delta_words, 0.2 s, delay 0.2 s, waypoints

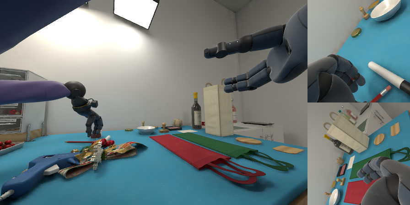R 136 -79 196, -64 7 77, 72 40 57, 83, tips 17 -11 104, 26 92 107, 7 92 107. L -279 97 482, 0 100 0, -6 0 -100, 30, tips 17 -17 106, 26 -63 106, 7 -63 106. Camera 145, 0 -8 100, 100 0 0

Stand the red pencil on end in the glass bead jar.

R right 0 tipaway 0 L left 45 up 15 tipaway 3 cw 22 tipright 3 open 3t500501500i500498500m500499500
